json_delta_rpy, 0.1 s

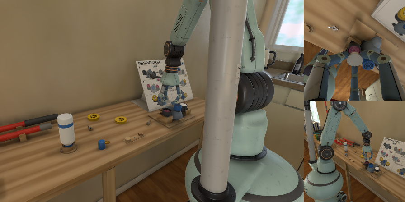R 329 -103 113, -1 0 -100, 2 -100 0, 36, tips 0 -25 146, 23 13 146, -24 13 146. Base. Camera -208 497 438, 68 -62 -38, -65 -76 8

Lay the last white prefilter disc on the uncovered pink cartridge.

{"arm": {"position": {"x": -0.8, "y": 0.6, "z": -12.0}, "grip": 0.15}}
